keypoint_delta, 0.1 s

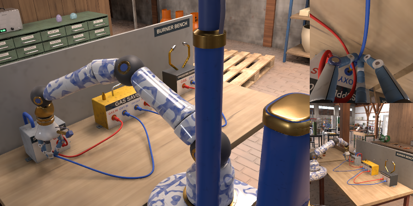R -435 683 996, -10 99 6, -72 -4 -69, 3, tips 0 -18 147, 4 1 148, -6 1 149. Base. Camera 743, -3 44 90, 100 6 0

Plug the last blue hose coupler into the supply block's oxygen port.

R497499502506501505497501496t500512494i481491487m521490486 B500500500
